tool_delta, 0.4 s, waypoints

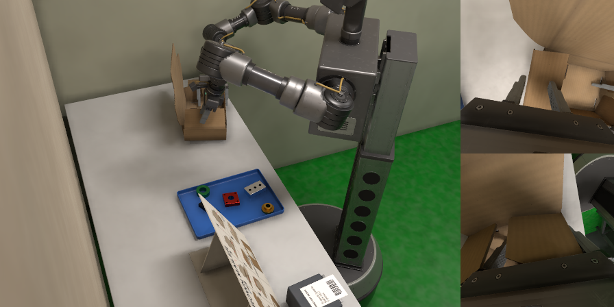R -59 1351 1792, 3 88 -48, 100 -2 2, 104. L -90 1243 1568, -34 94 1, -3 -2 100, 45. Base. Camera 1370, 1 68 74, 100 -1 0

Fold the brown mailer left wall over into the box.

R503502508495500502499 L495507535503504499540 B500500500
